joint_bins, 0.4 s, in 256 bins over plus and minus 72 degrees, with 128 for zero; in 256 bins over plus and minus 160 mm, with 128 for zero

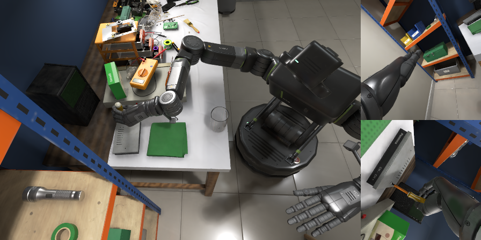R joints 140 45 -104 83 31 -80 -2, 760 -437 883, 16 -95 -26, 98 20 -10, 14, tips 15 31 124, 21 59 125, 4 61 124, -12 60 122, -27 58 110. L joints 138 74 -75 128 78 -64 42, 558 227 879, 39 -14 -91, -85 31 -42, 30, tips 56 -104 75, 27 -144 97, 5 -154 101, -18 -145 98, -39 -121 88. Torso joints 21. Camera 847 72 1530, -30 -42 -86, -74 67 -7

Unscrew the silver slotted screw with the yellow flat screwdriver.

132 148 128 144 135 161 111 0 128 128 128 128 128 128 128 128 128 128 128 128 128 128 128 128 128 128 128 128 128 128 81 128 128 128 128 128 128 128 128 128 128 128 128 128 128 128 128
